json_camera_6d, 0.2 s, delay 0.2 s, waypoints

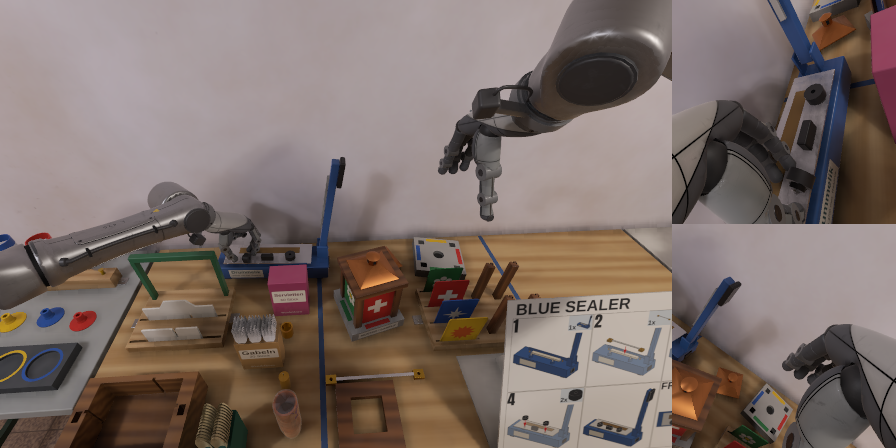R 192 -56 464, 0 76 65, -10 -64 76, 104, tips 9 -10 133, 25 112 135, 7 113 135, -11 113 131. L -244 78 810, -2 76 64, -76 40 -50, 30, tips 15 -28 134, 25 -76 135, 6 -74 135, -11 -44 66. Base. Head -6 40. Camera 668, 0 -76 -65
{"right": {"position": [0.192, -0.056, 0.464], "rotation": [-0.995, 0.064, -0.075, -0.099, -0.644, 0.759], "gripper": 0.104, "thumb": [0.009, -0.010, 0.133], "index": [0.025, 0.112, 0.135], "middle": [0.007, 0.113, 0.135], "ring": [-0.011, 0.113, 0.131]}, "left": {"position": [-0.244, 0.078, 0.810], "rotation": [0.646, 0.502, -0.576, -0.763, 0.405, -0.503], "gripper": 0.030, "thumb": [0.015, -0.028, 0.134], "index": [0.025, -0.076, 0.135], "middle": [0.006, -0.074, 0.135], "ring": [-0.011, -0.044, 0.066]}, "base": [0.000, 0.000, 0.000], "head": [-0.098, 0.701]}

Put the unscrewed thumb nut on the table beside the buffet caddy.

{"right": {"position": [0.191, -0.055, 0.464], "rotation": [-0.995, 0.064, -0.076, -0.099, -0.644, 0.758], "gripper": 0.104, "thumb": [0.009, -0.010, 0.133], "index": [0.025, 0.112, 0.135], "middle": [0.007, 0.113, 0.135], "ring": [-0.011, 0.113, 0.131]}, "left": {"position": [-0.243, 0.075, 0.810], "rotation": [-0.024, 0.645, -0.764, -1.000, -0.018, 0.016], "gripper": 0.029, "thumb": [0.015, -0.029, 0.135], "index": [0.025, -0.075, 0.135], "middle": [0.007, -0.071, 0.135], "ring": [-0.011, -0.043, 0.071]}, "base": [0.000, 0.000, 0.000], "head": [-0.098, 0.701]}
